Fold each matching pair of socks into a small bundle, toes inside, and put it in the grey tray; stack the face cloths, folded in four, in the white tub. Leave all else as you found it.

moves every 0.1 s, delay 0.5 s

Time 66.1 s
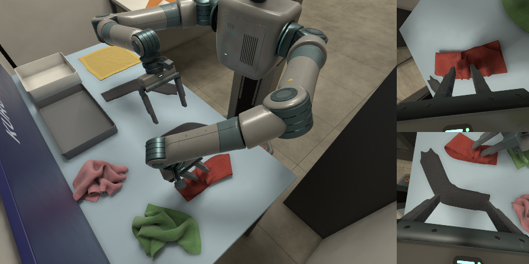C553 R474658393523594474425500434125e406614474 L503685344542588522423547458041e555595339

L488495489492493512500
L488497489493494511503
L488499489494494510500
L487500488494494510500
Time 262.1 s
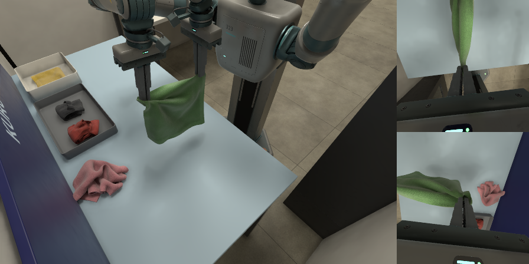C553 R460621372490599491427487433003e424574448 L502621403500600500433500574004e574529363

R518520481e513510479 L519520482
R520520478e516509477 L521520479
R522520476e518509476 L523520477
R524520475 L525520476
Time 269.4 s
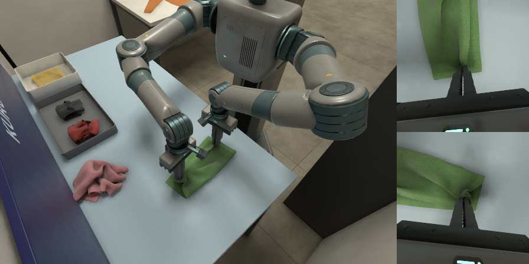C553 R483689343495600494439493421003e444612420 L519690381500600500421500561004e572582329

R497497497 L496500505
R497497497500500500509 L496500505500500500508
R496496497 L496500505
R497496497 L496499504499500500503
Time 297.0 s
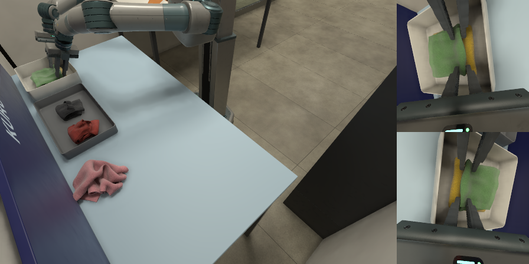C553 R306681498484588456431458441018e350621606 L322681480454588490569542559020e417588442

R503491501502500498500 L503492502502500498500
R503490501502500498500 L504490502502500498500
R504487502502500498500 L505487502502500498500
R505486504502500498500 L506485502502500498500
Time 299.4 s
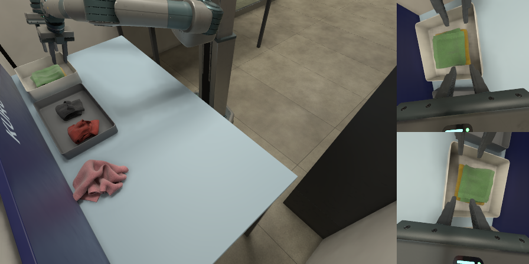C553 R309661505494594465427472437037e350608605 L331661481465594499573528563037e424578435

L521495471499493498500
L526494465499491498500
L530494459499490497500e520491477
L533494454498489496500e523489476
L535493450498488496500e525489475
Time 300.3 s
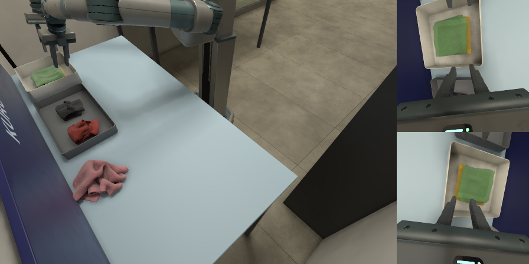C553 R309661505494594465427472437037e350608605 L338660471467594495568527569037e430575429

L541495442498486497500
L540496442499486497500e535497473
L540496443499487498500e536497474
L539497443499488499500e537499474
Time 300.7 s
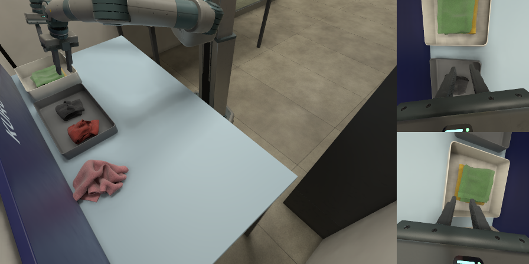C553 R309661505494594465427472437037e350608605 L348658455472595489559526576037e438571421

L539499443499488500500e539502473
L539500441500488500500e541505473
L540501438500488501500e544508473
L541501436501488501500e547518470
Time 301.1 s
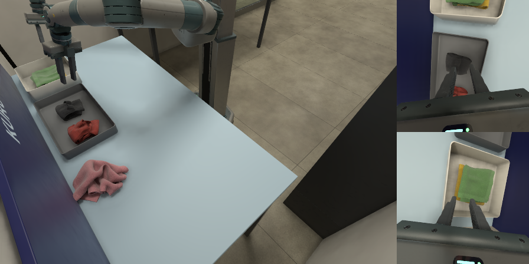C553 R309661505494594465427472437037e350608605 L360657438477596484548526584037e450569411

L541501435501488502500e551525468
L541502434501488502500e550526471
L541503433501488503500e549523475
R501499501 L540503434501489503500e547519480
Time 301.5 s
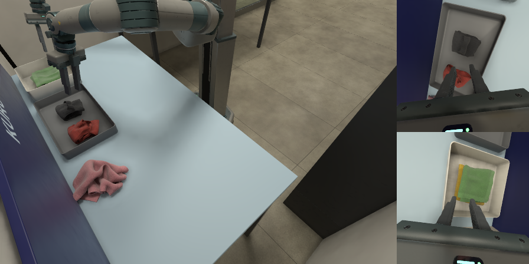C553 R310661505494594465427472437037e350608605 L372656420480596481537526589037e463568403

L539504436501489503500e545519483
L537504438501489503500e541517487
L535504440500489503500e537522488
L533504443500490503500e533525489
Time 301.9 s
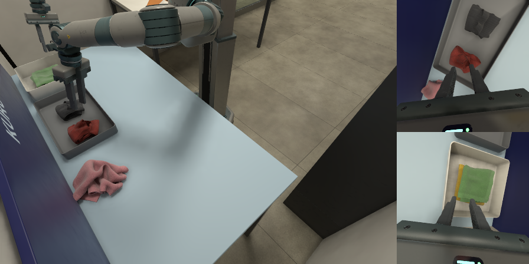C553 R310661505494594465427472437037e350608605 L385657397480596479523525594037e482575391

L531504447500491502500
L530505451500491502500
L528507453500491502500
L527509455500492502500
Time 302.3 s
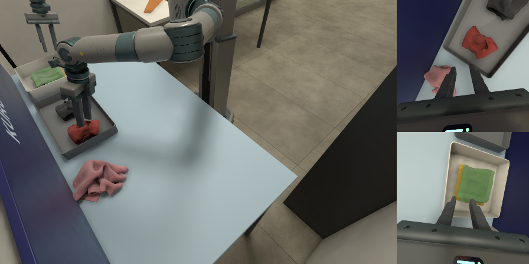C553 R310661505494594465427472437037e350608605 L396658380480596479513524596037e494580387

L526512456500492502500
L525514457500492502500e513510498
L524515458500492502497
L523515460499493502500
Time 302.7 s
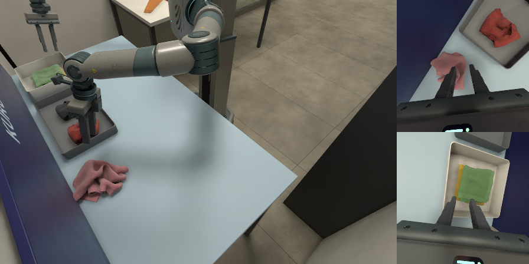C553 R310661505494594465427472437037e350608605 L406660361479595477501524597037e506588384

L521515462499493502500
L519514466499494502500
L517513470499494502500
L514511475499495502500
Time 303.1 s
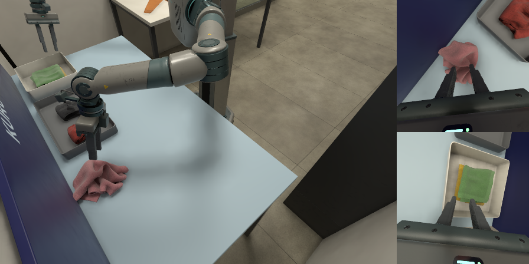C553 R310661505494594465427472437037e350608605 L414664347479595476492523597037e511592383

L512509480
L508505487500498501500
hold
L502500498500499500500
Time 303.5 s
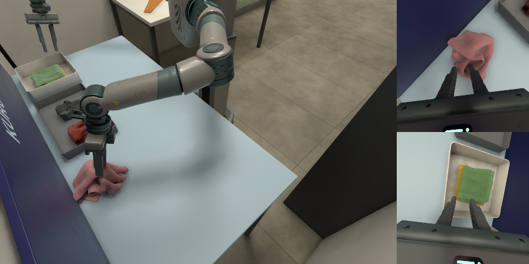C553 R310661505494594465427472437037e350608605 L420669336479594475486523596034e514594383

hold
hold
hold
hold
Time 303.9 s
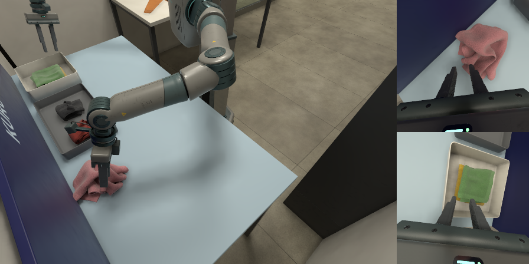C553 R310661505494594465427472437037e350608605 L423672329479594473481523596034e515597382

L500498502
L499498503
hold
hold
L500498502
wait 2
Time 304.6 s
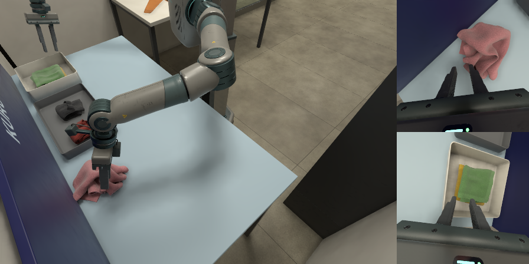C553 R310661505494594465427472437037e350608605 L424673328479594473481523595034e515597382

L498500499501496502500
L496502496502491503500
L493504493503485504500e483499500
L490506490504481505497e478500500
L488507489505478506500e474500500
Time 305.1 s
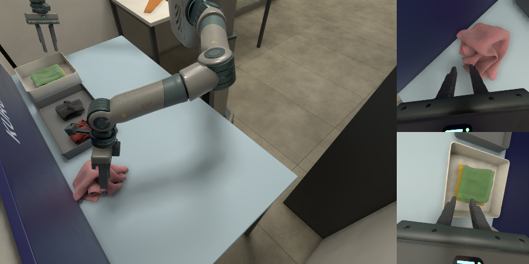C553 R310661505494594465427472437037e350608605 L423673329479594473481523595034e515597382

L487508487505476507500
L487509487505476507500
L487509487505476507500
L488510489504478507500
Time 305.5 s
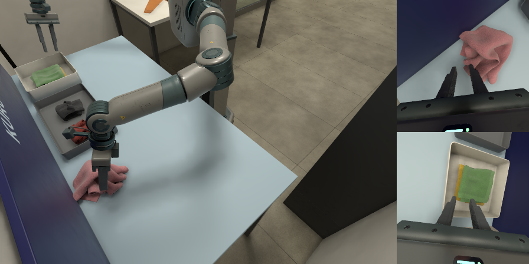C553 R310661505494594465427472437037e350608605 L422674327479594474471520594034e513597382

L490509491504480506500
L492510493503482505500
L493510495503484504500
L494512497502485504500
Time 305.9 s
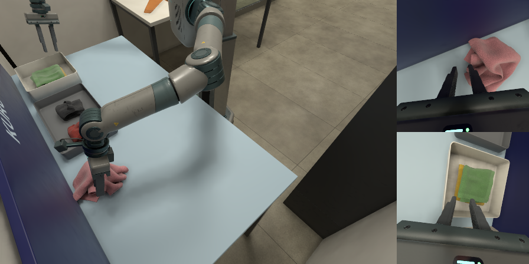C553 R310661505494594466427472437037e350608605 L418677322479594474445511583031e505598382

L494513498502486504500
L495513499502488503500
L495513499502489503500e484505502
L495511500501492502500
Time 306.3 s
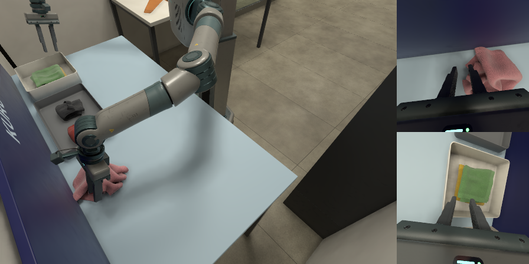C553 R310661505494594465427472437037e350608605 L415681319479594473429504570031e500600383

L495510501501494502500
L495508503
L494506504
L493504506
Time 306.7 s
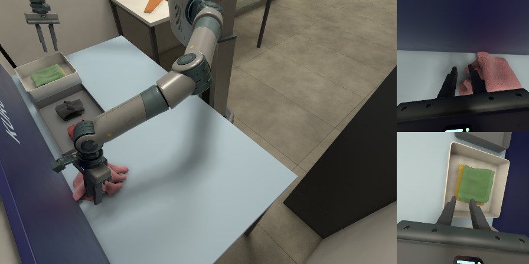C553 R310661505494594465427472437037e350608605 L413685319480594473420500561031e497602383

L492503507
L492502507
L493502506
L495502505
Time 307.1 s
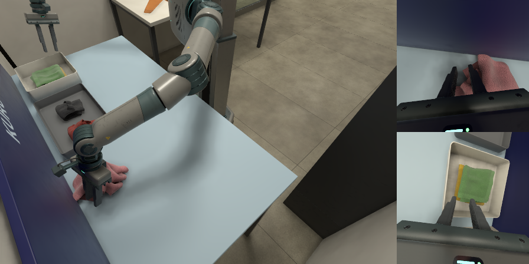C553 R310661505494594465427472437037e350608605 L411689319480594473417498555031e494603383

L497502504
L499502503
L499502503
hold
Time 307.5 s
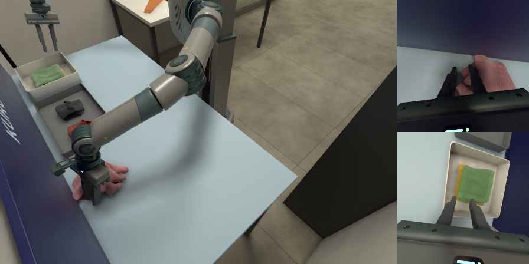C553 R310661505494594465427472437037e350608605 L409690320480594473417498555031e492603383

L500500502
hold
hold
L500499501500502499500
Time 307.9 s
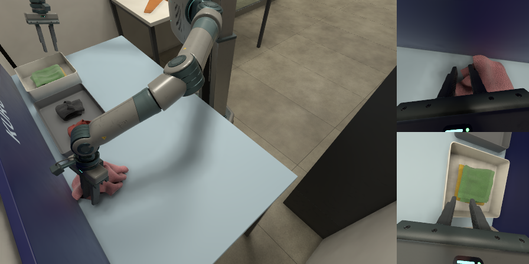C553 R310661505494594465427472437037e350608605 L407691321480594473417498555031e491604384

L500498501500505499500
L499497501500508499500
L499497501501510499500
L499497500501512498500
L498497501501515498500
L497498501501518498500
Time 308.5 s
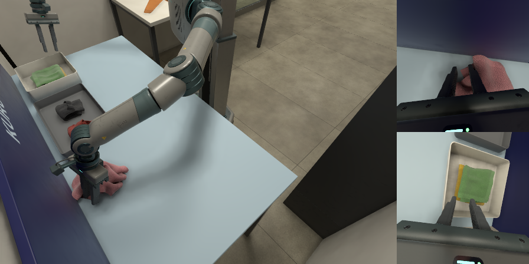C553 R310661505494594465427472437037e350608605 L407691321480594473417498555031e491604384

L496498501501519498500
L496498501501517498500
L497498501501514499500
L498500502500509499500
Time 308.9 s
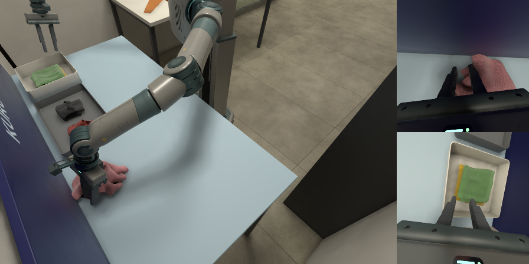C553 R310661505494594465427472437037e350608605 L407691321478595476422498563031e490605384

hold
L500501502
hold
L501501501
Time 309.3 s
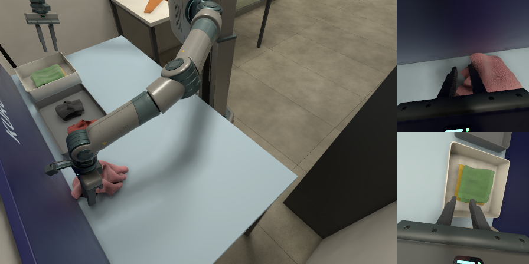C553 R310661505494594465427472437037e350608605 L405691321476595482437499578031e488607384

hold
hold
L501501502502500502500
L500501502504500503495
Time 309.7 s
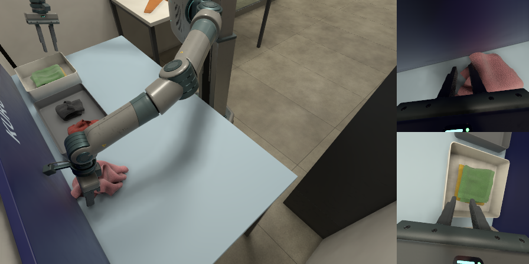C553 R310661505494594465427472437037e350608605 L405691321476596483442500581031e487608384

L500501502505500503500
hold
hold
L501500502500500500495
L500500502
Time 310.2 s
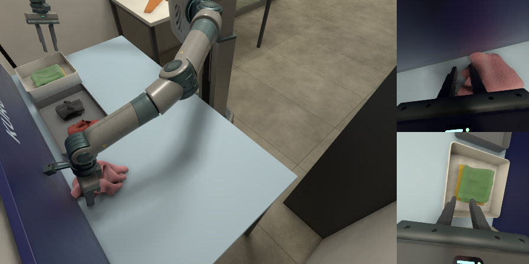C553 R310661505494594465427472437037e350608605 L405691321475596484442498581031e487609384

L501500502499500500497
L500500502
L500500502500499500496
hold
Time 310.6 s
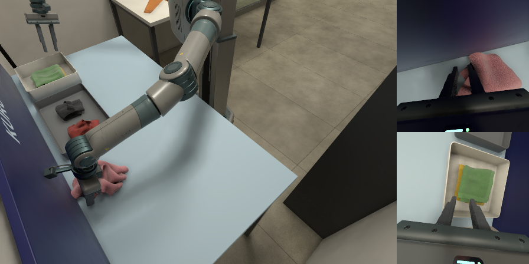C553 R310661505494594465427472437037e350608605 L405692321473596488442494581026e487610384

L500500502500500500497
L500500503
L500500503500500500497
hold
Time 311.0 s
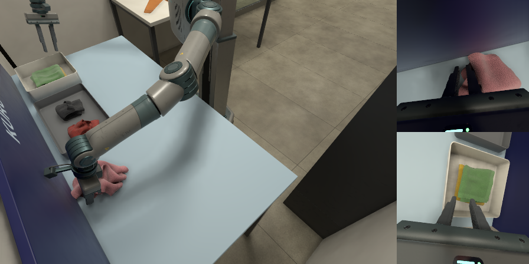C553 R310661505494594465427472437037e350608605 L405691321473595487442494581018e487610384

L500500503
hold
L500500503499500499495
hold
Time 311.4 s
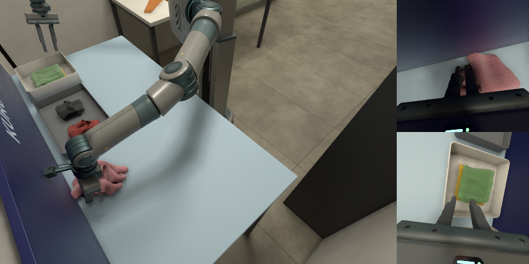C553 R310661505494594465427472437037e350608605 L404691322473595488442494581008e487609384

L500500502
L500500502500500500500
hold
hold
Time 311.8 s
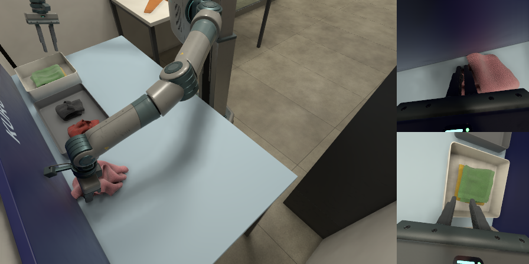C553 R310661505494594465427472437037e350608605 L404691322473595488442494581003e487609384

hold
hold
L504498499499500500500e496498501
L508495497
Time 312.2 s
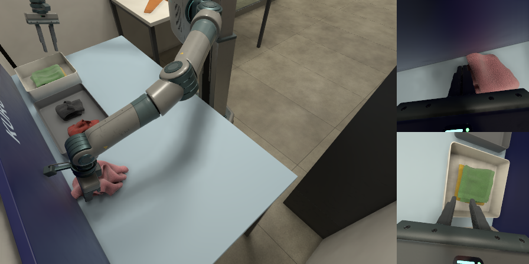C553 R310661505494594465427472437037e350608605 L404691322473595487442495581003e487609384

L512492495498500499500
L515489493497500499500
L517486492496500499500
L518484492496500499500
L517483494497500499500
L516482496497500498500
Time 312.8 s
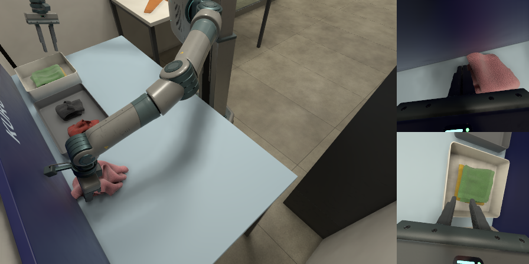C553 R310661505494594465427472437037e350608605 L405691322473595487442495581003e488608384

L515479499
L515477502
L515472506500499499500
L517468507500498499500
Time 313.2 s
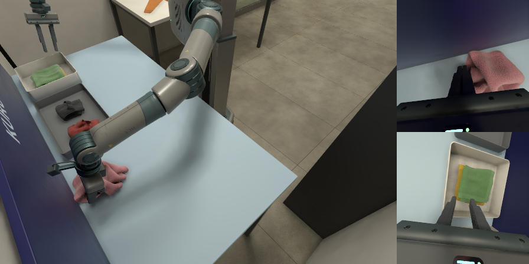C553 R310661505494594465427472437037e350608605 L410687319474595483442499581003e493605383

L517463509e515482499
L518461510500498498500
L517460511
L517460511501499498500
